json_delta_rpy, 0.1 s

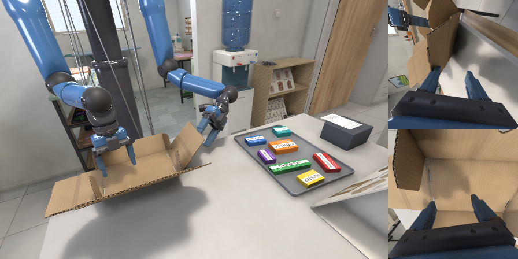R 457 -55 836, 15 1 -99, -21 98 -2, 83. L 461 251 852, 42 -76 -50, -2 54 -84, 59. Base. Camera 990 6 1234, -80 32 -51, 40 91 -5

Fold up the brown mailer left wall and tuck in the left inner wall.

{"right": {"position": {"x": -0.1, "y": -3.3, "z": 14.5}, "rotation": {"roll": -0.9, "pitch": 1.1, "yaw": 8.9}, "grip": 0.95}}
